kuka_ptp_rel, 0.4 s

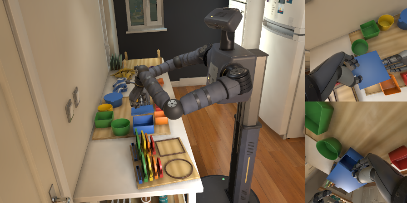R joints 44 59 -56 93 112 -62 108, 513 -182 136, 6 99 -9, 1 -9 -100, 0, tips 16 42 124, 22 55 126, 4 55 126, -12 49 122, -27 51 109. L joints 72 10 -66 88 61 -97 81, 522 -60 213, -39 -26 -88, -90 -10 43, 30, tips 15 -24 125, 24 -69 125, 6 -69 125, -10 -40 66, -22 -39 59. Torso joints 783. Base. Camera 563 1279 894, -7 -89 -45, -99 11 -5

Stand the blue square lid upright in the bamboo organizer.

R: PTP_REL {A1 2.18, A2 2.19, A3 1.12, A4 3.87, A5 -6.18, A6 0.57, A7 -6.31}
R: SET_thumb({thumb_x -0.9, thumb_y -0.2, thumb_z 0.0})
R: SET_index({index_x 0.1, index_y -1.5, index_z -1.5})
L: PTP_REL {A1 2.81, A2 -8.74, A3 6.75, A4 -22.71, A5 10.17, A6 1.04, A7 -10.01}
L: GRIP(30.5)
